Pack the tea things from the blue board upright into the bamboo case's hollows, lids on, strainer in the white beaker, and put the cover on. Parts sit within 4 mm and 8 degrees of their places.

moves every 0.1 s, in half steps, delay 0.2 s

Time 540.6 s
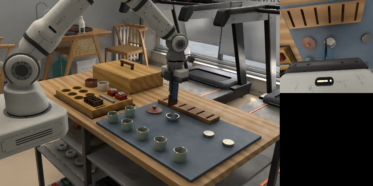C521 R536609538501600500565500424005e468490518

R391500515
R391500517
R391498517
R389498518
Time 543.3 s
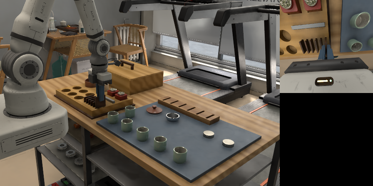C521 R465618549500600501565500424005e437474525

R500510500
R500510500
R500510500
R498510500
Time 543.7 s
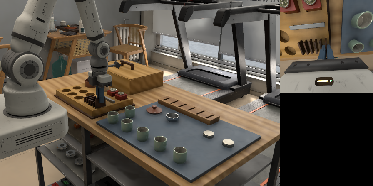C521 R465620549500600501565500424005e439476527

R498510500
R500508500
R500508498
R500510498
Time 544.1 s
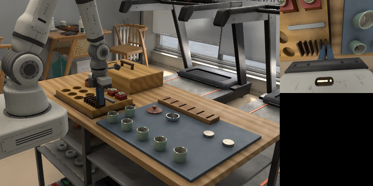C521 R465623549500600501565500424005e441477528

R500510500
R500506500
R500502500
R500502500
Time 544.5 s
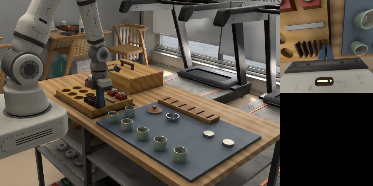C521 R465624549500600501565500424005e442478529

hold
hold
hold
R500500500
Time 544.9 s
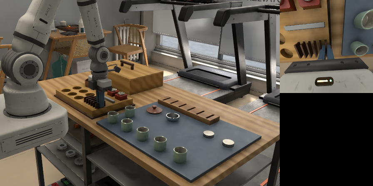C521 R465624549500600501565500424005e442478530

hold
hold
hold
R500500500500500500510
R500500500500500500505
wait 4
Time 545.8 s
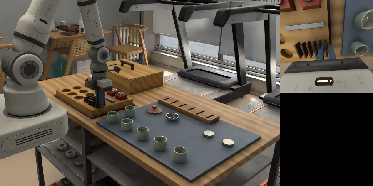C521 R465624549500600501565500424010e442478530

hold
hold
hold
hold
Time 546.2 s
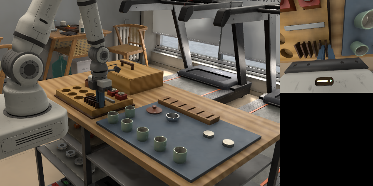C521 R465624549500600501565500424010e442478530

R500482500
R500464500
R500454500
R506452499
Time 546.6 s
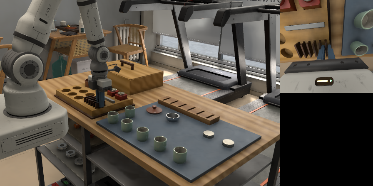C521 R465622549500600501565500424010e439476527

R529464493
R554482484500500500540
R579494476500500500540
R596498471500500500540
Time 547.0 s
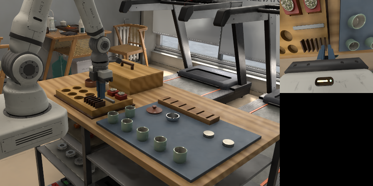C521 R469613548500600501565500424010e436473521

R600504468498500500540
R596512471
R573522479
R544526486
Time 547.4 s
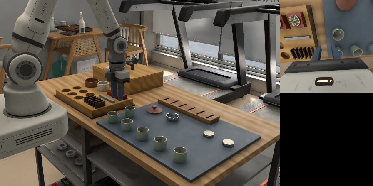C521 R489613542499600500565501424043e447477519

R519520495
R506508499
R500502500
hold
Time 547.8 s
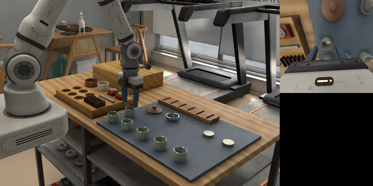C521 R498618539500600500565500424060e454480520

hold
R500508500502500500500
R500518500502500500492
R500528500
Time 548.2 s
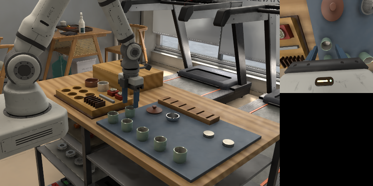C521 R498619539500600501565501424060e454481520

R500532500
R500526500
R500514500
hold
